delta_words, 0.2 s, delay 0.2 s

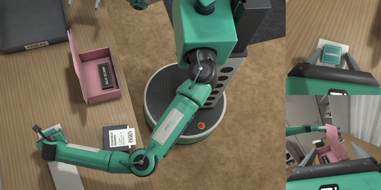R -267 1022 864, -16 12 -98, -99 -2 16, 110. L -422 1286 334, -29 82 49, 87 1 50, 79. Base. Camera 1310, 0 92 38, 100 0 0

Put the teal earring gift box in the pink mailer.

R right 0 tipaway 0 L up 1 near 1 close 35 B500500500
